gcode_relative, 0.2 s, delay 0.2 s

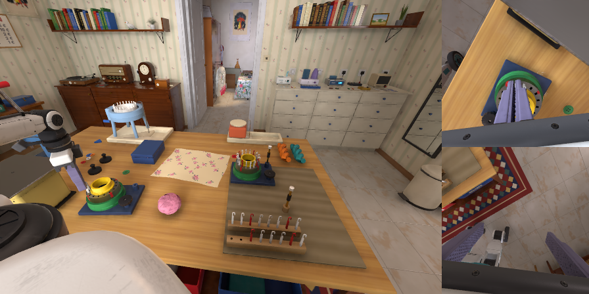R 432 -250 384, 0 0 -100, 0 -100 0, 128. L 98 758 113, -1 0 -100, 17 99 0, 3. Base. Head 46 32. Camera 133 64 572, 59 61 -52, 72 -70 0

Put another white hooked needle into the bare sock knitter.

T2 G91 G1 X0.2 Y-0.1 Z-5.1 A0.0 B0.0 C0.0 S0.0
